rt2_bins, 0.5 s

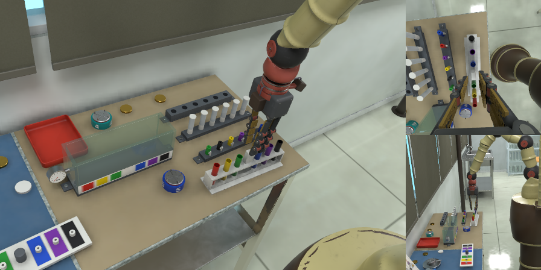R 511 -68 120, 0 0 -100, -99 -10 0, 29. Camera 0 447 782, 59 -41 -69, -43 -89 16

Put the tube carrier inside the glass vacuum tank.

0 128 128 105 128 128 128 242
